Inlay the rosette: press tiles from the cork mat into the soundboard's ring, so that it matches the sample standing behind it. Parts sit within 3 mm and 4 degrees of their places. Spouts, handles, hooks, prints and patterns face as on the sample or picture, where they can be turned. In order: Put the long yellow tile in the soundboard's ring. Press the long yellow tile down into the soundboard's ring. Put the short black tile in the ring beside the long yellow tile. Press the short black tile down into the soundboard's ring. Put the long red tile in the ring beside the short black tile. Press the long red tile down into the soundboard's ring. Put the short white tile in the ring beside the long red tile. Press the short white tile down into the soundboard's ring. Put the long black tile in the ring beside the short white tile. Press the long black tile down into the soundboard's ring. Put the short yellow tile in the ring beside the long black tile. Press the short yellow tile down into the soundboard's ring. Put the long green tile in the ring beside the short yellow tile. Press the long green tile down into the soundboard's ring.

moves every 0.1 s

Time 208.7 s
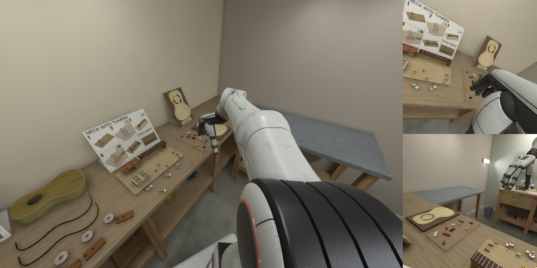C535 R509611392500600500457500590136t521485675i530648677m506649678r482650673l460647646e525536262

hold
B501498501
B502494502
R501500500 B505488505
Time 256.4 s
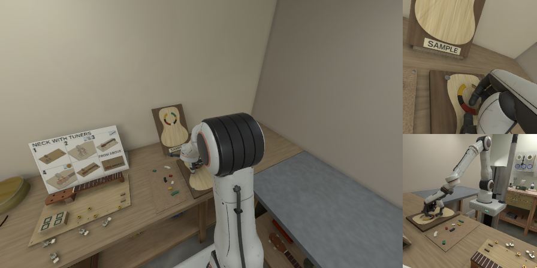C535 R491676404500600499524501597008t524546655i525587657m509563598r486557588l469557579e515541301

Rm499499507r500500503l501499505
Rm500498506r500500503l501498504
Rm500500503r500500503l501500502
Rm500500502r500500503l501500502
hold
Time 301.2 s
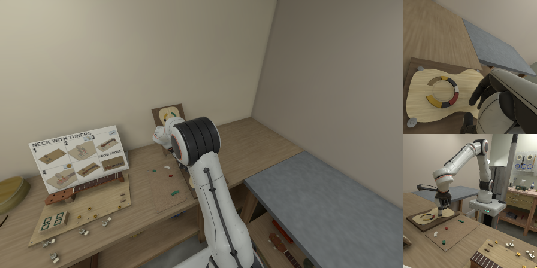C535 R482669391496600501597504478008t524546655i525588657m509561605r486557594l470556585e499552317

R471502457498525499500
R472504458498524499500
R472505458498524499500
R472508458498524499500
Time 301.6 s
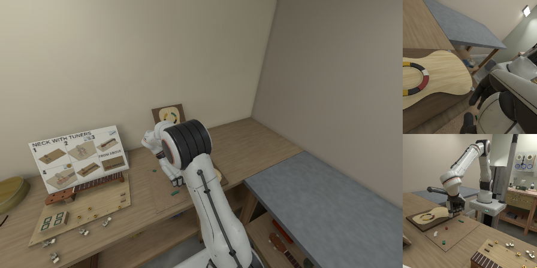C535 R470671374499600501583502444007t524546655i525588657m509561605r486557594l470556585e494554316

R473510461498522499500
R480512470499517500500
R488511480499512500500
R495506490
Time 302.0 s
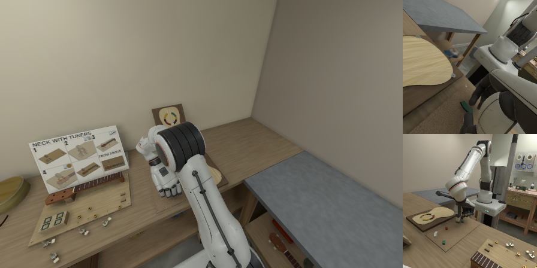C535 R462676362501600501568500427007t524546655i525588657m509561605r486557594l470556585e490555316

hold
hold
hold
hold
hold
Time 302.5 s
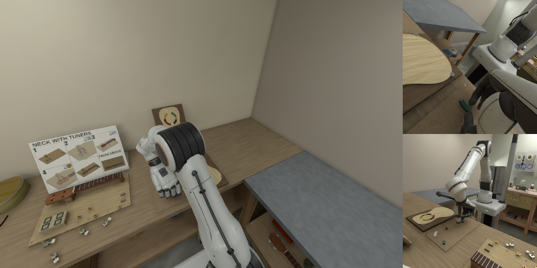C535 R462676362500600500568500427007t524546655i525588657m509561605r486557594l470556585e490556316

R502500500
hold
hold
hold
R503501494
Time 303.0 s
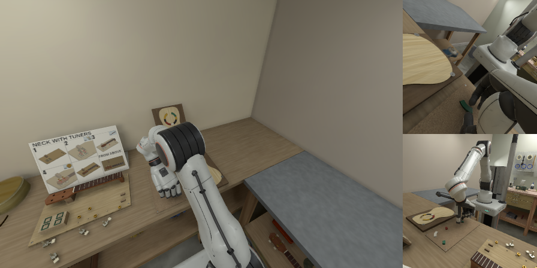C535 R462677362500600500569500427007t524546655i525588657m509561605r486557594l470556585e490556316

R505503490
R504505492
R502505497t500501500i500496500
R501504500t500503500i501494500
